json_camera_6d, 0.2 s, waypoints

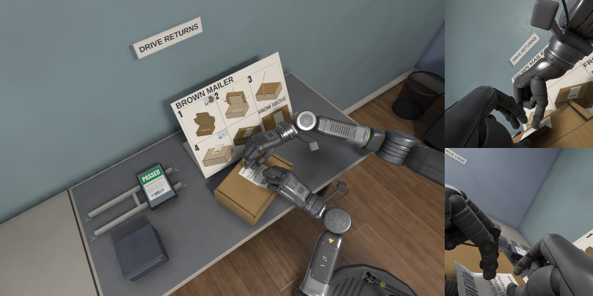R 93 59 839, -45 77 46, -81 -13 -57, 4, tips 15 33 125, 15 61 125, 6 43 74, -10 40 66, -22 39 60. L 152 91 807, -58 -8 81, 51 74 44, 22, tips 15 -27 124, 24 -63 126, 7 -63 125, -10 -40 66, -21 -39 59. Base. Camera 1644, -8 -56 -82
{"right": {"position": [0.093, 0.059, 0.839], "rotation": [0.378, 0.630, -0.678, -0.811, -0.128, -0.571], "gripper": 0.004, "thumb": [0.015, 0.033, 0.125], "index": [0.015, 0.061, 0.125], "middle": [0.006, 0.043, 0.074], "ring": [-0.010, 0.040, 0.066], "little": [-0.022, 0.039, 0.060]}, "left": {"position": [0.152, 0.091, 0.807], "rotation": [0.637, -0.667, 0.386, 0.509, 0.741, 0.438], "gripper": 0.022, "thumb": [0.015, -0.027, 0.124], "index": [0.024, -0.063, 0.126], "middle": [0.007, -0.063, 0.125], "ring": [-0.010, -0.040, 0.066], "little": [-0.021, -0.039, 0.059]}, "base": [0.000, 0.000, 0.000]}

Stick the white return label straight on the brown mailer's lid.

{"right": {"position": [0.093, 0.060, 0.840], "rotation": [0.377, 0.631, -0.678, -0.812, -0.127, -0.569], "gripper": 0.011, "thumb": [0.012, 0.025, 0.126], "index": [0.016, 0.062, 0.126], "middle": [0.006, 0.044, 0.074], "ring": [-0.010, 0.040, 0.066], "little": [-0.021, 0.039, 0.060]}, "left": {"position": [0.155, 0.093, 0.805], "rotation": [0.638, -0.666, 0.387, 0.510, 0.742, 0.436], "gripper": 0.027, "thumb": [0.015, -0.021, 0.125], "index": [0.024, -0.064, 0.126], "middle": [0.007, -0.063, 0.125], "ring": [-0.010, -0.041, 0.065], "little": [-0.022, -0.039, 0.059]}, "base": [0.000, 0.000, 0.000]}
